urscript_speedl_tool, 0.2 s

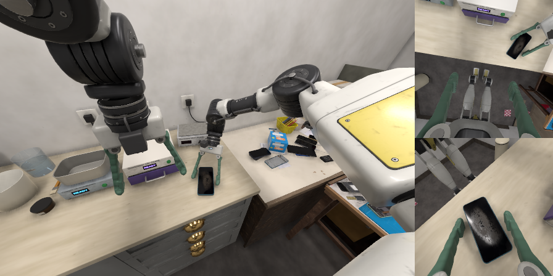R -8 530 381, -19 77 -60, -95 0 31, 99. L -127 270 199, 0 100 0, 93 0 37, 124. Head -22 38. Camera 549, 0 61 79, 100 0 0

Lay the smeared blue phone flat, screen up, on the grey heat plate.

speedl(in_tool([0.000, 0.000, 0.000, -0.02, 0.01, -0.01]), a=5) # right
rq_move(72) # right
speedl(in_tool([0.000, 0.000, 0.000, 0.00, 0.00, 0.00]), a=5) # left
rq_move(0) # left
set_head([0.00, 0.00])
